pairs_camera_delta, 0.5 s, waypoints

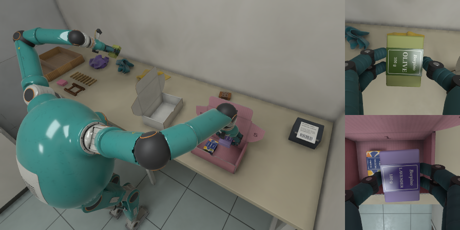R 243 102 843, 27 46 85, 84 32 -44, 47, tips 0 -35 145, 12 29 146, -12 30 146. L -353 -383 1131, 48 -4 87, 83 34 -44, 47, tips 0 35 145, 12 -29 147, -12 -29 146. Base. Camera 855, -10 -70 -71

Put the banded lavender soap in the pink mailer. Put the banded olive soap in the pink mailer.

R: position x=+13 y=+61 z=+79 rotation rx=-4.0 ry=-1.7 rz=+3.5 grip=-15 thumb thumb_x=+0 thumb_y=+11 thumb_z=-2 index index_x=+0 index_y=-10 index_z=-2 middle middle_x=+0 middle_y=-8 middle_z=-1 | L: position x=+0 y=-1 z=+0 grip=-15 thumb thumb_x=+0 thumb_y=-11 thumb_z=-2 index index_x=+0 index_y=+9 index_z=-2 middle middle_x=+0 middle_y=+9 middle_z=-2 | base forward=+0 left=+0 turn_left=+0.0
